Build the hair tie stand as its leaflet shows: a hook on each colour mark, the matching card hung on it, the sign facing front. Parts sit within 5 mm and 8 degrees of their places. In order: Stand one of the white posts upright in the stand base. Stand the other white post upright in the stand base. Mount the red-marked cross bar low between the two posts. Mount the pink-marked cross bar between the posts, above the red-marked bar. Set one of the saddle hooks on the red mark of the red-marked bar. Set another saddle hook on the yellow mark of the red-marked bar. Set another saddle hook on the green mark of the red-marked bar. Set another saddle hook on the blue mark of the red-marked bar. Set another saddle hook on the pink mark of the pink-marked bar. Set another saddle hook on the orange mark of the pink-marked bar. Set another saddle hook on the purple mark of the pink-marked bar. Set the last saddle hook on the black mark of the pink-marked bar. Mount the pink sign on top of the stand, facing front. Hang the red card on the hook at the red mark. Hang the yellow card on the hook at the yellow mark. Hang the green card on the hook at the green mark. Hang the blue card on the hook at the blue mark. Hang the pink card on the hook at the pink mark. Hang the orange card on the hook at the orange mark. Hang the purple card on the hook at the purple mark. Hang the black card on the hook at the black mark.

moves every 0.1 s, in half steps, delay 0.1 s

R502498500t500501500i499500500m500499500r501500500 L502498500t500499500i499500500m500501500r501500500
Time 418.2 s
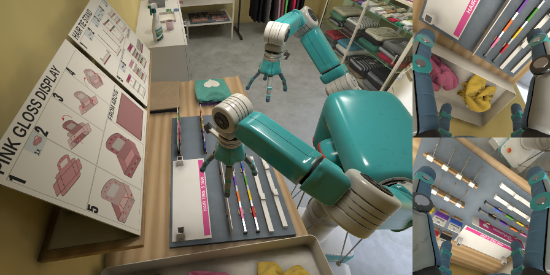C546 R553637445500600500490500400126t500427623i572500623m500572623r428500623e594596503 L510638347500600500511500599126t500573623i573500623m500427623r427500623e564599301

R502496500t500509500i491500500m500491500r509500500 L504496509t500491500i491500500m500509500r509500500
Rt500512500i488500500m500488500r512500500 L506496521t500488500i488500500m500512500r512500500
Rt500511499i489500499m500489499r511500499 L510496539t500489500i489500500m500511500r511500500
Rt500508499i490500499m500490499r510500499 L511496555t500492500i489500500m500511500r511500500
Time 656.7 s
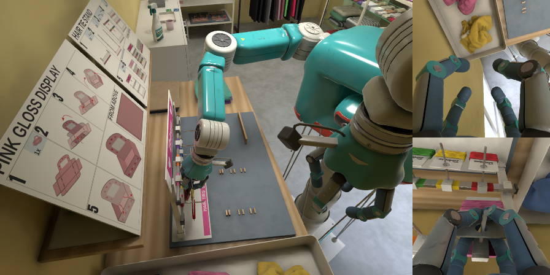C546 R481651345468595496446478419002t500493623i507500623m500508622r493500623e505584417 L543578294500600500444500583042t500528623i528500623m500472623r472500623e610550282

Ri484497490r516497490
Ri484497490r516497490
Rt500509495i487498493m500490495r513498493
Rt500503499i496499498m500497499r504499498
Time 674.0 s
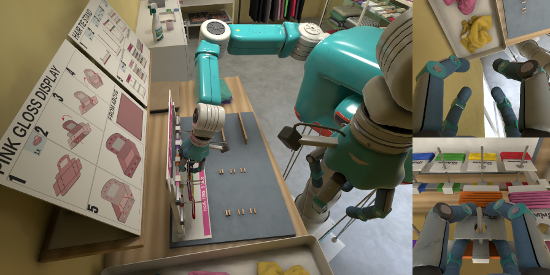C546 R480652362468595498439478424020t500483623i517500623m500517623r483500623e501581432 L543578294500600500444500583042t500528623i528500623m500472623r472500623e610550282

R506466501t500497500i503500500m500503500r497500500
R509448502e503470505
R512440508e504464511
R513438532501500496500e503462536
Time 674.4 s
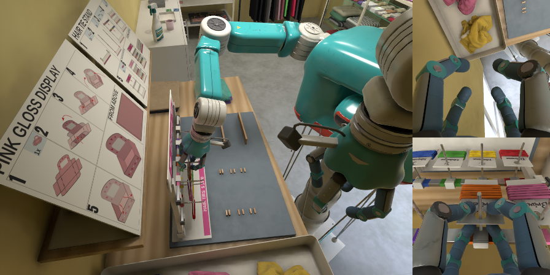C546 R481646362468595498439478424025t500481623i519500623m500519623r481500623e501577433 L543578294500600500444500583042t500528623i528500623m500472623r472500623e610550282

R513446563500500492500
R512464589500500490500
R511484604500500488500
R510500608502500487500
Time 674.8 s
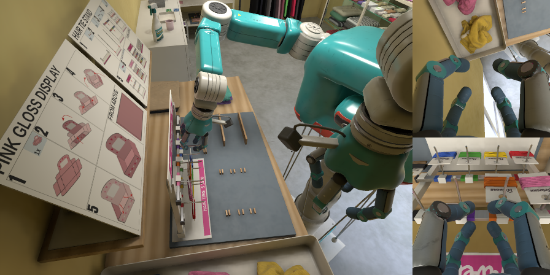C546 R483635374472596498438481424026t500480623i519500623m500520623r480500623e502571446 L543578294500600500444500583042t500528623i528500623m500472623r472500623e610550282

R508510609502500487500
R508520607502500487500
R507530605502500489500
R509540602502500489500
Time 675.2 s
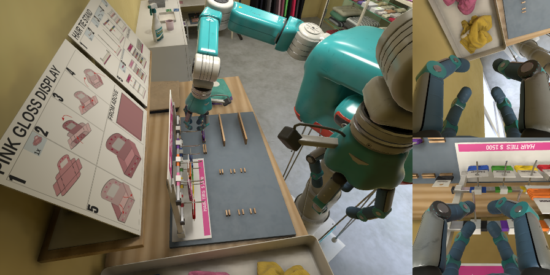C546 R485637397481598499437487424026t500480623i520500623m500520623r480500623e505571468 L543578294500600500444500583042t500528623i528500623m500472623r472500623e610550282

R508548598502500489500e534504575
R507554594500500490500
R506560591500498490500
R507566586500498490500
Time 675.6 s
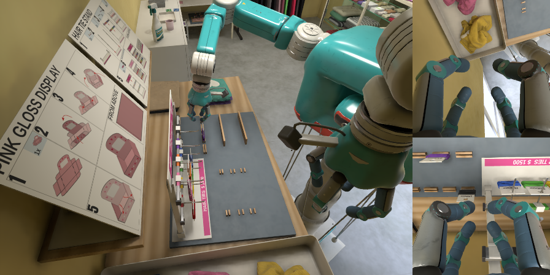C546 R486648418488599499436492424026t500480623i520500623m500520623r480500623e513572485 L543578294500600500444500583042t500528623i528500623m500472623r472500623e610550282

R507568582500500490500
R506570580502500491500
R505574576503500493500
R505578564501500494500
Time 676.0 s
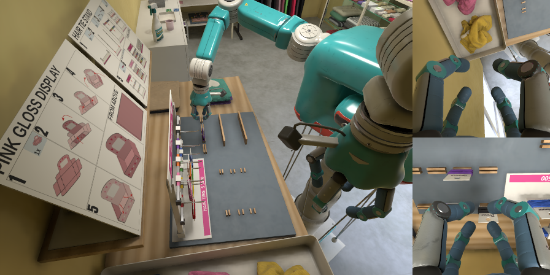C546 R488663436496600500436497423026t500480623i520500623m500520623r480500623e518575494 L543578294500600500444500583042t500528623i528500623m500472623r472500623e610550282

R504578548499500494500
R503564526
R502546510
R501524504
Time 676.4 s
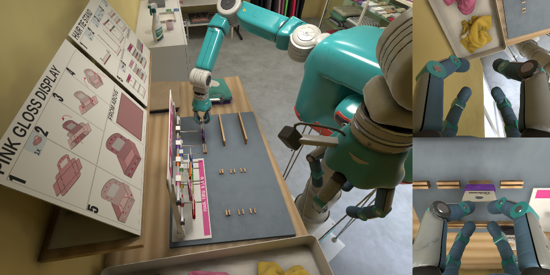C546 R488680447500600499436499423026t500480623i520500623m500520623r480500623e518580495 L543578294500600500444500583042t500528623i528500623m500472623r472500623e610550282

hold
hold
R502496500
hold
hold
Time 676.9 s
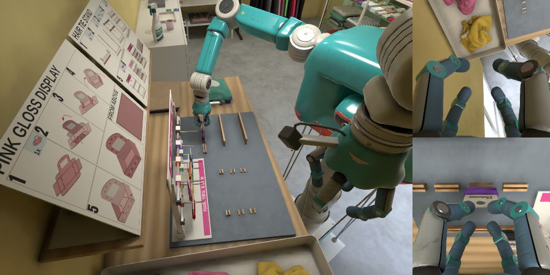C546 R488683447500600499436499423026t500480623i520500623m500520623r480500623e517582494 L543578294500600500444500583042t500528623i528500623m500472623r472500623e610550282

hold
R500496500
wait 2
R502498500
hold
R502506502t500502499i498500499m500498499r502500499
R503522504502500498500t500506498i492500497m500492497r508500497e489508488
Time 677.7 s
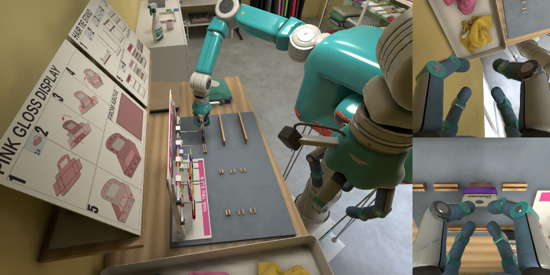C546 R488683447500600499436499423026t500480623i519500623m500520623r480500623e517582494 L543578294500600500444500583042t500528623i528500623m500472623r472500623e610550282

R503536504t500502499i498500499m500498499r502500499e484514481
R502546502500498498500t500505498i494500497m500494497r507500497
R502546502t500498501i504500502m500504502r496500502
R502538502t500501500i498500500m500498500r502500500
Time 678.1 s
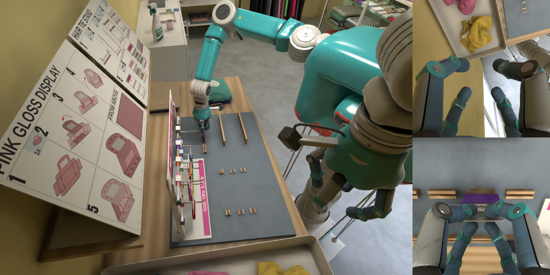C546 R489692447502600500436501423016t500485621i514500620m500514620r486500621e514585491 L543578294500600500444500583042t500528623i528500623m500472623r472500623e610550282

R502522502t500505498i493500497m500493497r507500497
R502508500t500508497i489500495m500488495r511500495
Rt500496501i504500502m500504502r496500502
Rt500493503i508500504
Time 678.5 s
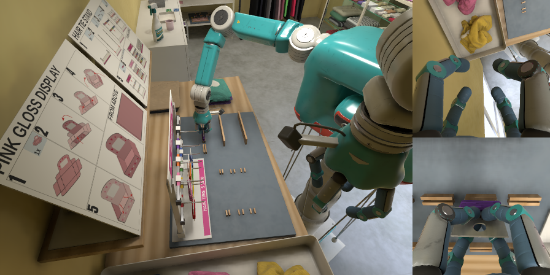C546 R489697447502600500436501423006t500490620i509500619m500509619r491500619e513589489 L543578294500600500444500583042t500528623i528500623m500472623r472500623e610550282

Rt500493503i510500505m500510505r490500505
Rt500502501i499500502m500499502r501500502
hold
Rt500505500i494500499m500494499r506500499
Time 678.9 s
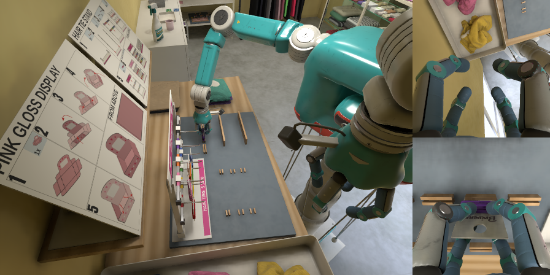C546 R489697447502600500436501423019t500484623i516500624m500516624r484500624e513589489 L543578294500600500444500583042t500528623i528500623m500472623r472500623e610550282

Rt500505500i494500499m500494499r506500499
Rt500505500i494500500m500494500r506500500
Rt500505500i495500500m500495500
Rt500505500i495500500m500495500r505500500
